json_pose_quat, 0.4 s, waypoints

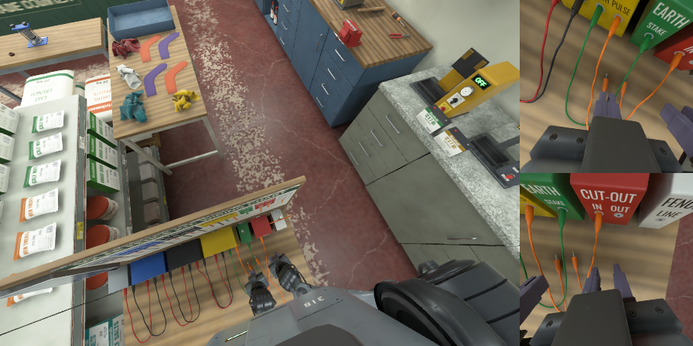R 113 -59 86, 34 10 -93, 29 -96 1, 26. L 77 65 82, 35 10 -93, 28 -96 0, 4. Base. Camera 213 -19 1061, 34 -12 -93, -33 -94 0
{"right": {"position": [0.113, -0.059, 0.086], "rotation": [0.024, -0.972, -0.147, -0.181], "gripper": 0.026}, "left": {"position": [0.077, 0.065, 0.082], "rotation": [0.025, -0.973, -0.141, -0.183], "gripper": 0.004}, "base": [0.000, 0.000, 0.000]}

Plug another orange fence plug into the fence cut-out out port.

{"left": {"position": [0.090, 0.070, 0.037], "rotation": [0.025, -0.972, -0.142, -0.183], "gripper": 0.007}}
